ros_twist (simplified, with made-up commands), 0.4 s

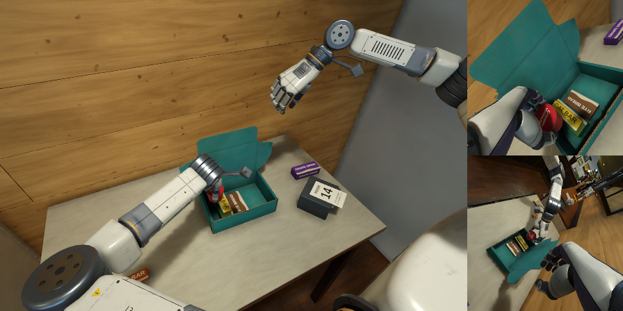R 603 -125 379, 31 -1 -95, -15 99 -6, 25, tips 15 27 124, 21 67 125, 4 67 125, -13 68 122, -27 69 110. L 582 131 140, 0 1 -100, -92 38 0, 49, tips 15 -15 124, 21 -79 125, 4 -79 125, -13 -73 121, -27 -75 109. Base. Camera 100 296 743, 68 -32 -66, -43 -90 0

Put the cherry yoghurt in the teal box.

right_twist: {linear: {x: 0.000, y: 0.000, z: 0.000}, angular: {x: 0.00, y: 0.00, z: 0.00}}
right_gripper: {position: 0.025}
right_thumb: {thumb_x: 0.000, thumb_y: 0.000, thumb_z: 0.000}
right_index: {index_x: 0.000, index_y: 0.000, index_z: 0.000}
right_middle: {middle_x: 0.000, middle_y: 0.000, middle_z: 0.000}
right_ring: {ring_x: 0.000, ring_y: 0.000, ring_z: 0.000}
right_little: {little_x: 0.000, little_y: 0.000, little_z: 0.000}
left_twist: {linear: {x: -0.006, y: -0.236, z: -0.009}, angular: {x: 0.00, y: -0.02, z: 0.12}}
left_gripper: {position: 0.034}
left_thumb: {thumb_x: 0.000, thumb_y: 0.000, thumb_z: 0.000}
left_index: {index_x: 0.000, index_y: 0.000, index_z: 0.000}
left_middle: {middle_x: 0.000, middle_y: 0.000, middle_z: 0.000}
left_ring: {ring_x: 0.000, ring_y: 0.000, ring_z: 0.000}
left_little: {little_x: 0.000, little_y: 0.000, little_z: 0.000}
cmd_vel: {linear: {x: 0.000, y: 0.000}, angular: {z: 0.000}}
